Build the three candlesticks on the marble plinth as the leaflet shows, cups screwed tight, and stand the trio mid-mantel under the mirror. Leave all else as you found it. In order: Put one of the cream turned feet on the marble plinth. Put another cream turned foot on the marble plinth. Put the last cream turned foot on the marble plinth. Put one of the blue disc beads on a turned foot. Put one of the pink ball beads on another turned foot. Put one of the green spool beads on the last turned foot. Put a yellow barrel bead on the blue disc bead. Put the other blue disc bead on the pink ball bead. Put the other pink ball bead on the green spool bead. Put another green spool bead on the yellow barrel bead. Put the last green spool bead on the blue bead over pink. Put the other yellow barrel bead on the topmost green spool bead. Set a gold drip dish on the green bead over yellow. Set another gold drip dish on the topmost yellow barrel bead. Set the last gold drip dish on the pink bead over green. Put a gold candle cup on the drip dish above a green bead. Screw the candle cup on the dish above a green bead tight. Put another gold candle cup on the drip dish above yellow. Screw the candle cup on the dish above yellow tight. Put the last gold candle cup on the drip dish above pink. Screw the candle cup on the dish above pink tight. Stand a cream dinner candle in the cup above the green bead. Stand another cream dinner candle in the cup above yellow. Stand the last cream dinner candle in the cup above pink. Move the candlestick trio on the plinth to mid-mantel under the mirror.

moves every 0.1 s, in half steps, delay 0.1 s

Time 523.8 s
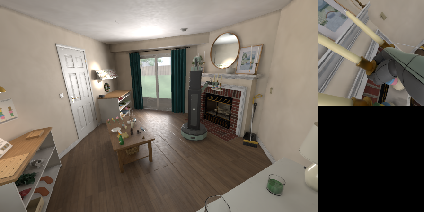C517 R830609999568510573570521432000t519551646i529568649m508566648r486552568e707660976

R496412565497496500500
R494410563497494500500
R493408562
R492408560
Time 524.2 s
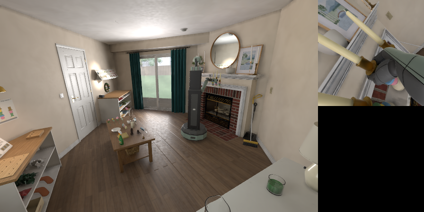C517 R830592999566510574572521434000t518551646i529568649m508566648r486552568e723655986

R492408560498496501500
R490406559
R489404557
R488402556497496500500
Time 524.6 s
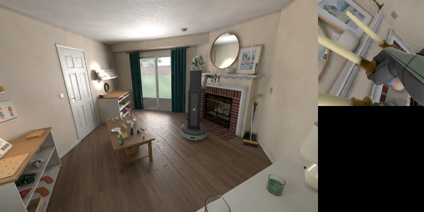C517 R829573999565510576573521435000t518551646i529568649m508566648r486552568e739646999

R488402553
R487402552
R485400550497498500500
R485400550497496500500
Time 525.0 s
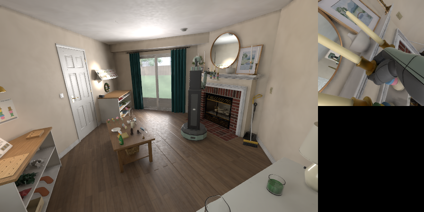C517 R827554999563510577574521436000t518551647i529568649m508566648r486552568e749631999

R485400550
R484400549498498501500
R484400549498496501500
R488400550
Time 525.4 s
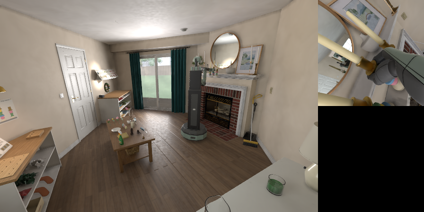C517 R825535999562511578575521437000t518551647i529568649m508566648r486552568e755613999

R495404552
R513418552
R533436553497498500500
R555458548
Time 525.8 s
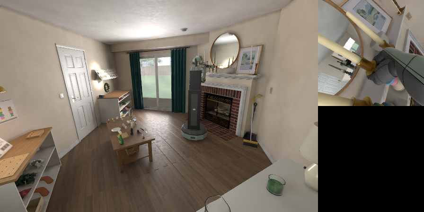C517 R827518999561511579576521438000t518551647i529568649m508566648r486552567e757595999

R570476540
R574490533
R574496531
R574498531
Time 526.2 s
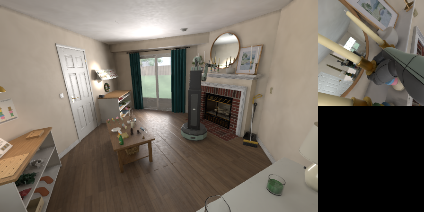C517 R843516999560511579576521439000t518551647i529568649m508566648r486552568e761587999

R573498529
R573496529
R572496528
R562492523
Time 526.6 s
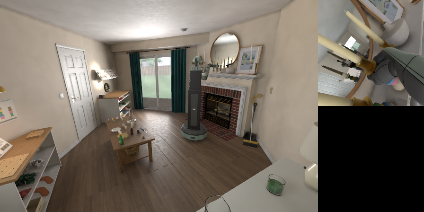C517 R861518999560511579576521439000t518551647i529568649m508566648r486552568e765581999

R549492516
R529488506
R513484499498500501500
R500482494
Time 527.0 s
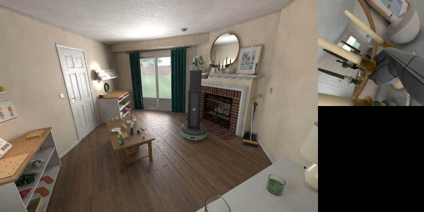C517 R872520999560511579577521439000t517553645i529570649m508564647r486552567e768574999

hold
hold
hold
hold
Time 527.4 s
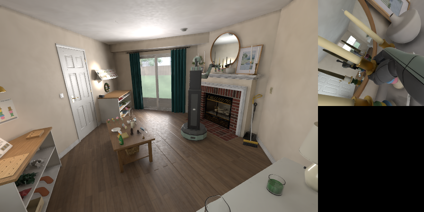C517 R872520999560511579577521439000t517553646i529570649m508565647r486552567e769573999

hold
hold
R492484494
R489482491
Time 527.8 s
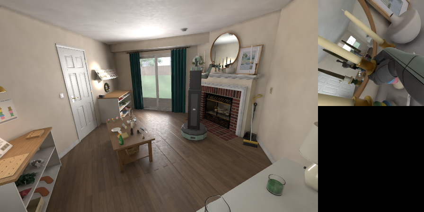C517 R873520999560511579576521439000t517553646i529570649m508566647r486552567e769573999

R491480489
R492482491
hold
hold
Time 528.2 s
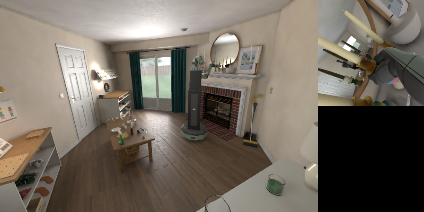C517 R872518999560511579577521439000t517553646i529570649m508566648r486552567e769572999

hold
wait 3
R489490494
R489494494
R488496495
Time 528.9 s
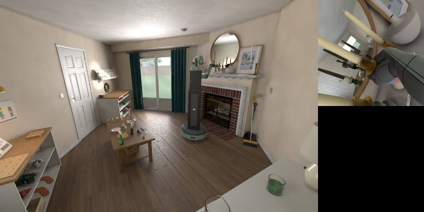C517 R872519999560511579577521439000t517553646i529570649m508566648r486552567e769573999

R486496493
R486498493497498500500
R489500494
R491498492
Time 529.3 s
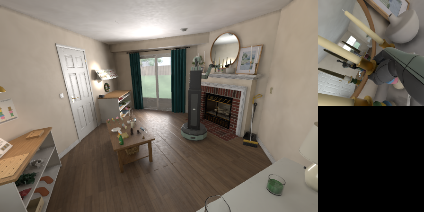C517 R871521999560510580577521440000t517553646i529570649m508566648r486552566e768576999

R492496494
R492498494
R492498494
R493498495
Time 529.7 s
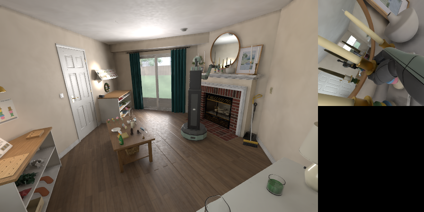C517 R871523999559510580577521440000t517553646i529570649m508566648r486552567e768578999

R493496495
R493500495
R493504495
R495490497
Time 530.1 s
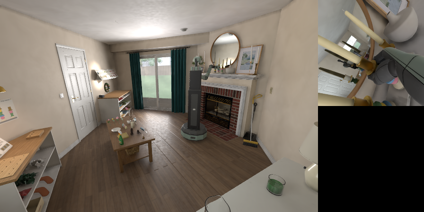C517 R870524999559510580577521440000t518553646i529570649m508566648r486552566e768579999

hold
hold
hold
hold
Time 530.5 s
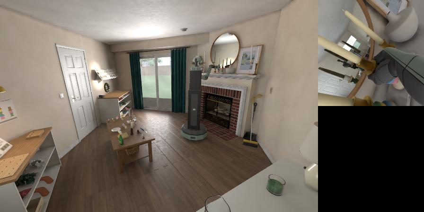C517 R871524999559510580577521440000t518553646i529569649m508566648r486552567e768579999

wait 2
R493496495
R493502495
R493502495497500503500
hold
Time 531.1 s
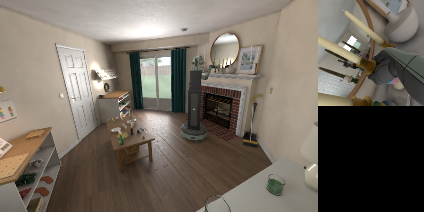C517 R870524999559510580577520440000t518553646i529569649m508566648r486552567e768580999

hold
R495490497496500501500
hold
R493490495498500501500
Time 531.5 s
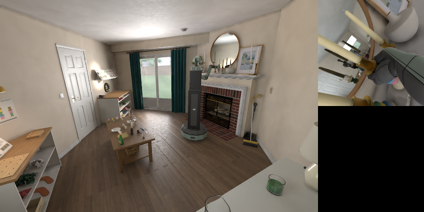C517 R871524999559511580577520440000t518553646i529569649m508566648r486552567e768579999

hold
R493488495
hold
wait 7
R493494495500500500500t502507498i500495499m500497499
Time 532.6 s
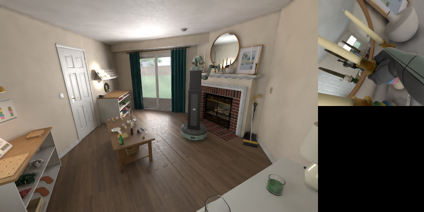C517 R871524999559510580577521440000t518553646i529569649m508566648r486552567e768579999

Rt500501500i500499500m500499500
Rt500499500i500501500m500501500
hold
Rt501500499m500500499
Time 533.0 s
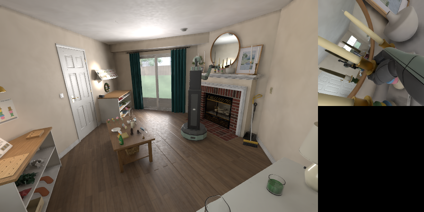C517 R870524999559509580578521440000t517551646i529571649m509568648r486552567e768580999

Rt501499500i500501500m500500499
Rt501496500i500504500m500504500
Rt502485502i501510500m499510501r501497504
Rt503477502i502515500m499516501r501495507
Rt504472502i502518500m500515501r500499509
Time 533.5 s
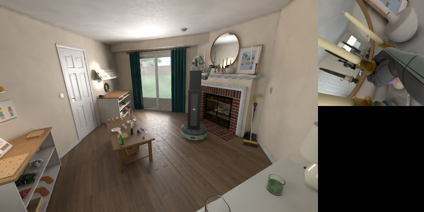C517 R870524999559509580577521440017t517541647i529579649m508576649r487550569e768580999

R501502502t502481501i501517500m500511501r500499508
Rt500490501i500510500m500509501r500500508
Rt499494500i500506500m500509500r500500509
Rt499496500m500507500r499501507
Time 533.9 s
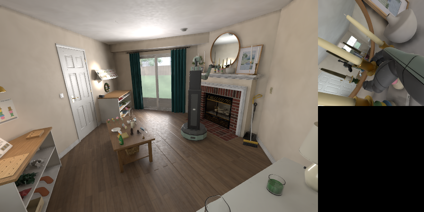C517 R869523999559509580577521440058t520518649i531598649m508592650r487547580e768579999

Ri500500501m500504500r499501505
Rr500501503
R504514502i500498500r500502501
R498520494
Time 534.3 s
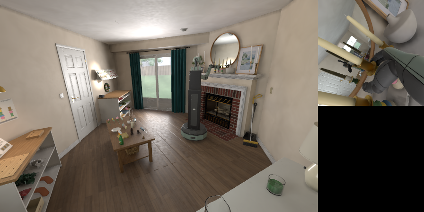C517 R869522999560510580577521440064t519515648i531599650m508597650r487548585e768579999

R490522482r500500498
R479512470r500499496
R470504463r500499495
R467502460
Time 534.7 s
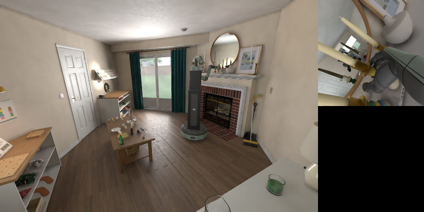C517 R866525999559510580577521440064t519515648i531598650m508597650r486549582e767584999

R470502460
R471504464
R464502465
R449502462
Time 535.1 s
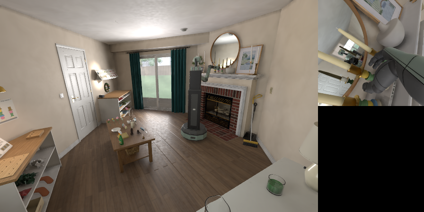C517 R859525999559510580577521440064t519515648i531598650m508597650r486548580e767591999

R432500459
R421500458
R414500456
R414502456
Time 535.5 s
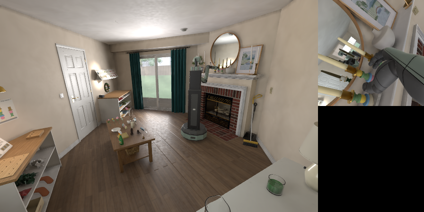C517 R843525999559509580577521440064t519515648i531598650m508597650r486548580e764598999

R419502459
R429500464
R444502472
R466502482
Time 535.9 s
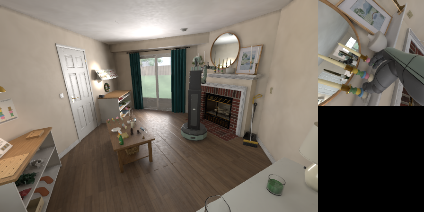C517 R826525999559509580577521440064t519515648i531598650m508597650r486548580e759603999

R482502492
hold
hold
R500500500
hold
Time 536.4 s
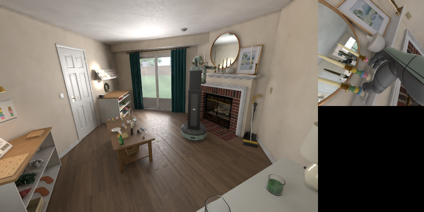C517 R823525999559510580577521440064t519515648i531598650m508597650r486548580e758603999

hold
hold
R501502502
R504504505
R504506505
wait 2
